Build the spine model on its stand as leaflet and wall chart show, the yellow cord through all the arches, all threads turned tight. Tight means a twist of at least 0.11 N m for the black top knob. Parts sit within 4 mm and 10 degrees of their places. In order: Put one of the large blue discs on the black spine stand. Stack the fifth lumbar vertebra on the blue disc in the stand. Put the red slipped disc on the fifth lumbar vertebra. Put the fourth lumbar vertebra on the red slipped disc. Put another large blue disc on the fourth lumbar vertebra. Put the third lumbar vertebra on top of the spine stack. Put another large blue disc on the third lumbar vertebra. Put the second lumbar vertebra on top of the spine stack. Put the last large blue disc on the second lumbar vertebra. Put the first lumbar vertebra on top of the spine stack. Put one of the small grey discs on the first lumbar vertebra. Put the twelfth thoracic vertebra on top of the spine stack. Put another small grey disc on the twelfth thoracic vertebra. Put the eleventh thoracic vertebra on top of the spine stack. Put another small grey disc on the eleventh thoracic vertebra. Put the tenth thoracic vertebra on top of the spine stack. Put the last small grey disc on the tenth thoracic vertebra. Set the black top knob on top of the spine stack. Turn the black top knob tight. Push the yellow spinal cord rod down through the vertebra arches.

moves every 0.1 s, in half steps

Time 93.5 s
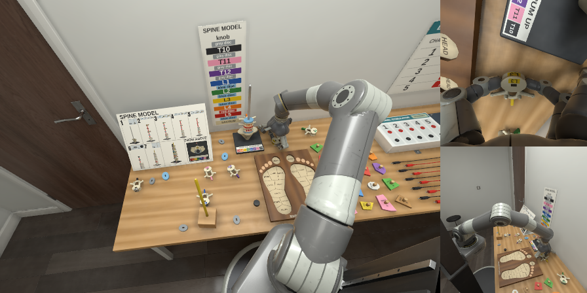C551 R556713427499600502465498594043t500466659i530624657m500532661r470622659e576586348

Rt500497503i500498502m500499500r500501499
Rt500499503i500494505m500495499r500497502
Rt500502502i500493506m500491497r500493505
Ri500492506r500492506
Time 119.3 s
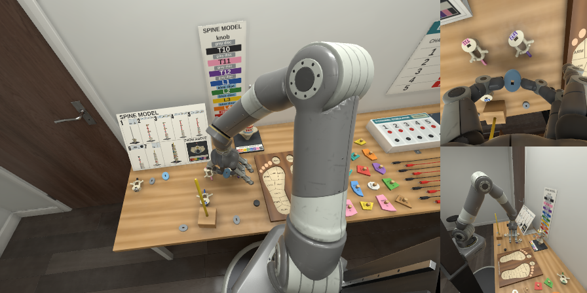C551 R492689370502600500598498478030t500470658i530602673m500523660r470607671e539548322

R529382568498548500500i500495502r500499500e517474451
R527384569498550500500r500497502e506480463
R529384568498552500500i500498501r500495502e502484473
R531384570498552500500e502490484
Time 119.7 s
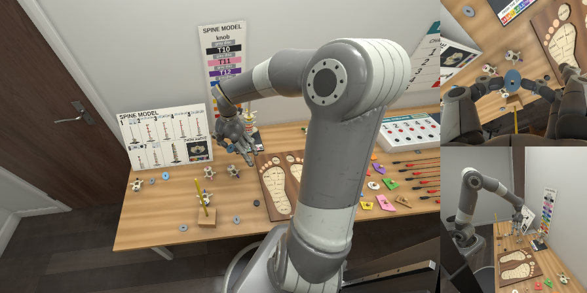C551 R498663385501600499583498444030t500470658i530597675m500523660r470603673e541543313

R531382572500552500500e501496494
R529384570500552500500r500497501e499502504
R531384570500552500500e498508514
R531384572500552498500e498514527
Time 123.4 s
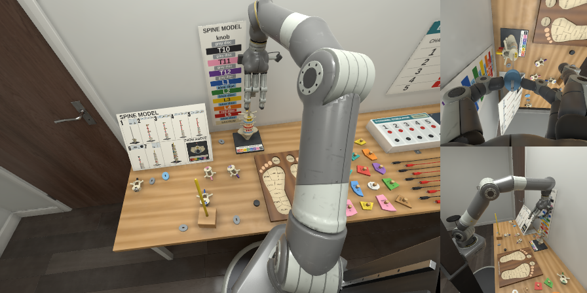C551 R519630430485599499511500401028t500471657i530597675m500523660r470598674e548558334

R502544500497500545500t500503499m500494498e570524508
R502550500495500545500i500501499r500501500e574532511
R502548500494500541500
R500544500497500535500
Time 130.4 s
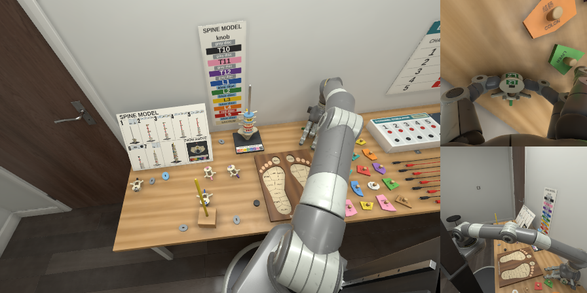C551 R610713441496600494447493415041t500463661i530620661m500527659r470621661e578614357

R500500500500498500500t500507496i500492506m500492498r500492506
R498488498500494500500i500492506r500492506
R495472497500488500500i500492505r500492505
R489452492500470500500i500492505r500493505
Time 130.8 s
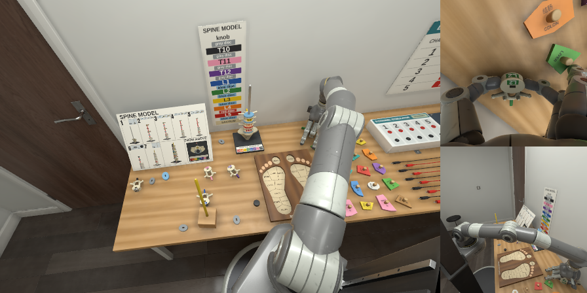C551 R610711441497600494450493414040t500465659i530611668m500528660r470611668e578612357

R480436487500450500500t500505498i500492505r500496502e503436481
R471424484500430500500i500492505r500496502
R467420481498416500500i500493504r500500499
R464422479498410500500
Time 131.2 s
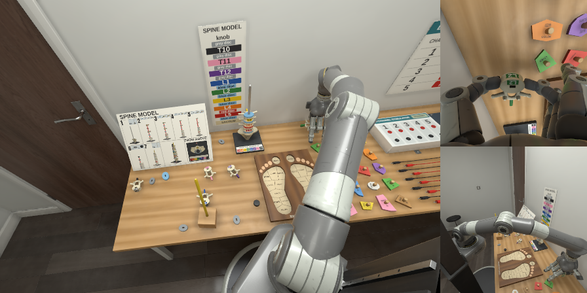C551 R604695437500600494500494400040t500465659i530600674m500528660r470600675e577595352

R464426479498408500500
R466426479498410500500e495434464
R464428479498410502500e498440462
R466428479498408502500e496442460
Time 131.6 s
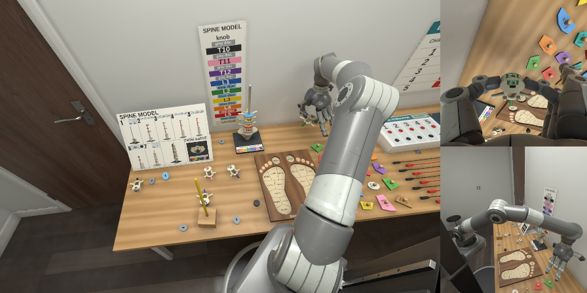C551 R597679433505600495564493424040t500464659i530598675m500528660r470601674e576580344

R467428481498410500500e494446460
R465428483498410500500e494452460
R465428483498408500500e494454460
R465426481498408500500e496456458
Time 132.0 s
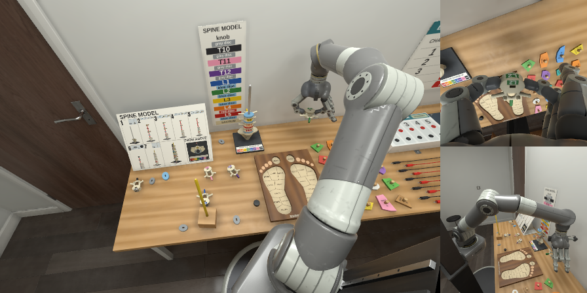C551 R589663429508600499598492484040t500464659i530598675m500528660r470601674e574568335

R463424483498410502500
R463424483498410502500
R461426486498408500500
R457426486498408500500e495474468
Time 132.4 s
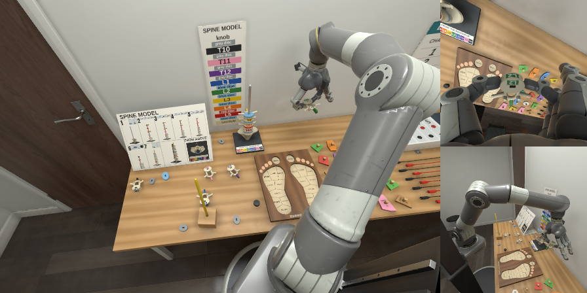C551 R581646426506600504585492551040t500464659i530598675m500528660r470601674e572559326

R454426489498410502500e498480472
R450426491498410500500e494482477
R445426494500408500500e491486483
R435428496498408500500e489490494
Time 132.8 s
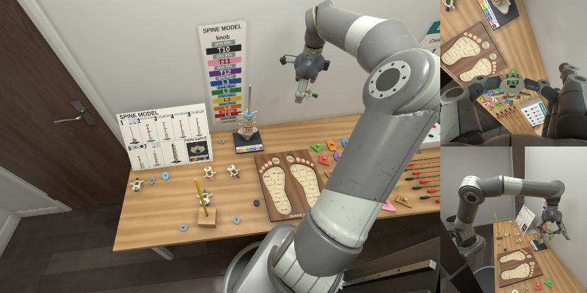C551 R569630424503600508532492595040t500464659i530598675m500528660r470601674e571555320

R431432500498410500500e486496504
R424438507498408500500e484502515
R419446512498408500500e480510527
R420454516498408500500e477516536
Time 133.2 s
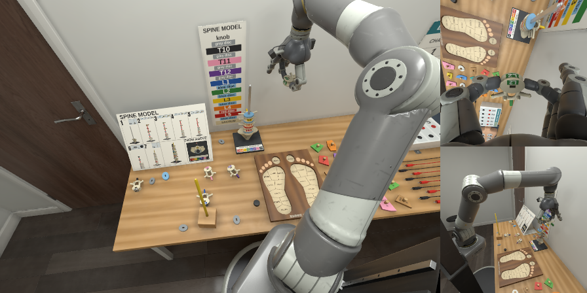C551 R553616425498600507463493592040t500464659i530598675m500528660r470601674e568554322

R422462518498410500500e474520542
R426470521500412500500e470524545
R429474523500412500500e465528548
R430480521500414500500
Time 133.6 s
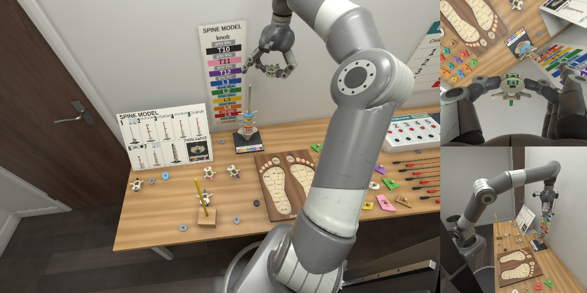C551 R538609428494600504417493555040t500464659i530598675m500528660r470601674e561560332

R432484520500420500500
R440488515500434500500
R447490512500448500500
R462494506500468500500
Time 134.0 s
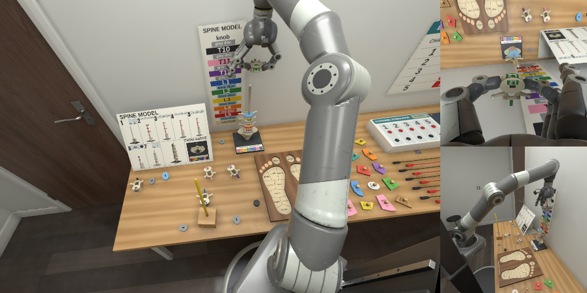C551 R524606432493600500400493502040t500464659i530598675m500528660r470601674e551565341

R472498502500484500500
R486500500
hold
hold
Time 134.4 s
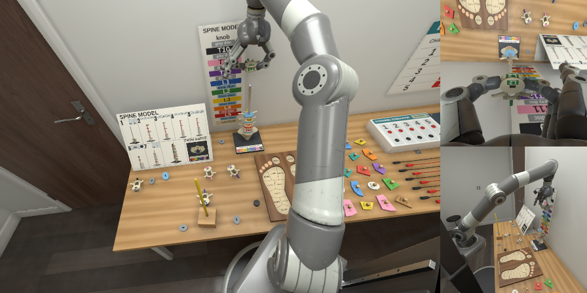C551 R519605433493600499401493491040t500464659i530598675m500528660r470601674e548566342

hold
hold
R500512498502500500500
R501526494
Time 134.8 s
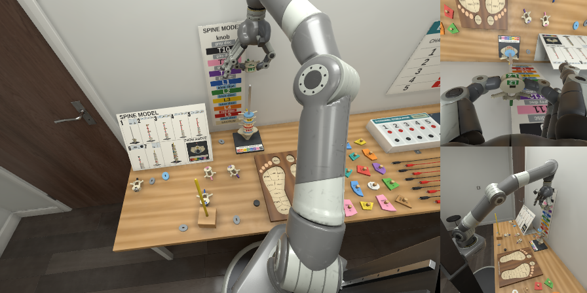C551 R519606433493600499401493491040t500464659i530598675m500528660r470601674e549565342

R500542490504500501500e544490481
R499552492
R499548494502498502500
R497538496502498502500
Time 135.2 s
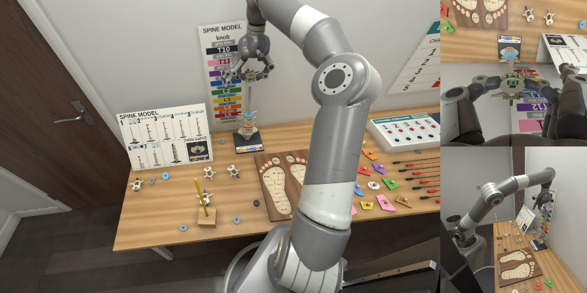C551 R519617431493600501401493490040t500464659i530598675m500528660r470601674e557564338

R500528498
R502516498
R500506500
hold
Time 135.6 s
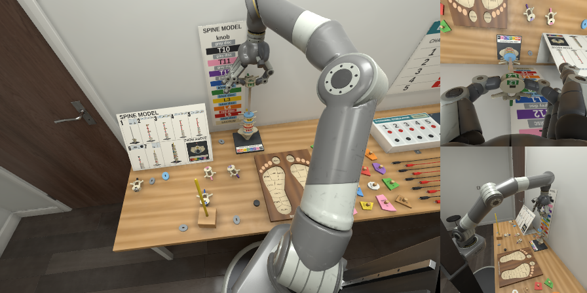C551 R519621431492600502401492490040t500464659i530598675m500528660r470601674e559564338

hold
hold
R500510500
R500522500502500500500
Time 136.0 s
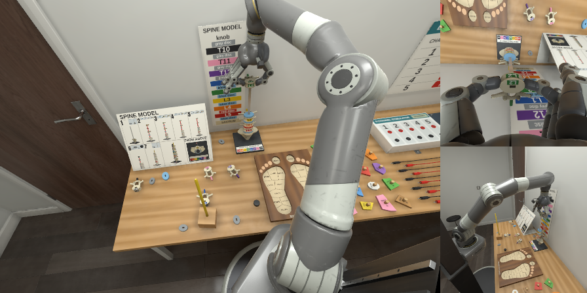C551 R519623431492600502401492490040t500464659i530598675m500528660r470601674e559564338

R500530500506500501500
R502532500514502502500
R502536498527504502500e552480456
R502540498537504502500
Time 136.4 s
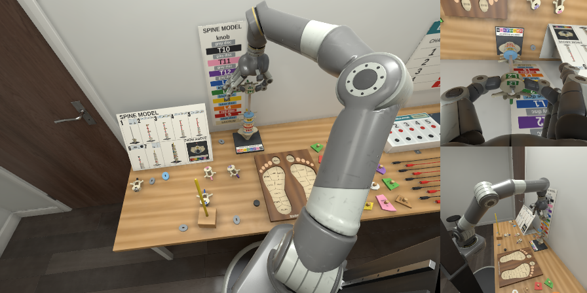C551 R519630431492598517401493491040t500465659i530598675m500528660r470601674e566562332

R502544500541504506500
R502542500543504506500
R502540500541502506500
R502540498537502504500
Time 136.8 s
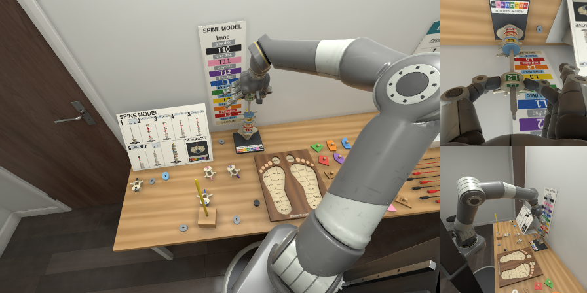C551 R519640432490588546401493492040t500465659i530598675m500528660r470601674e575556319

R502536500529502504500
R500534498519500503500
R500542498510500502500e502502500
R500554500
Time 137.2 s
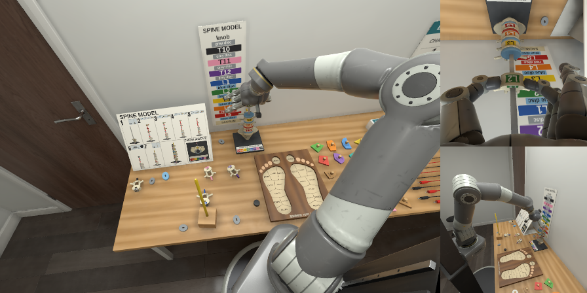C551 R519648432489582556401492492040t500465659i530598675m500528660r470601674e575553315

R500560500
R502556498
R502544498
R500526498
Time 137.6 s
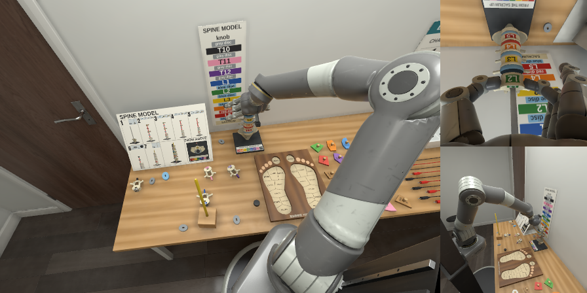C551 R519659432488582556401492491040t500465659i530598675m500528660r470601674e574556319

R500512498
hold
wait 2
R504500499t500503499m500495499r500504498
Rt500501500m500499500r500501500
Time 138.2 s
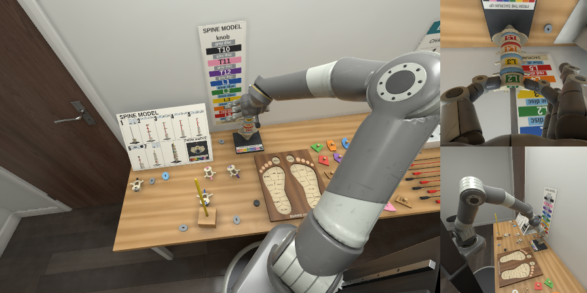C551 R519660432488582556401492491040t500465659i530598675m500529660r470602674e573556320

R504498499t500499501m500501500
Rt500497504m500502499
Rt500496506m500503499
Rt500496506
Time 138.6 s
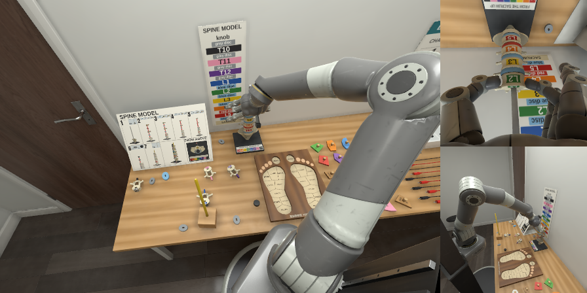C551 R519660432489582556401492492047t500462662i530598675m500532660r470600675e573556320

Rt500501500i500505497m500505502r500506497
R500500500t500502497m500504502
R500498498t500501497i500511493m500505505r500510493
R500492488t500495508i500516490m500506514r500513491
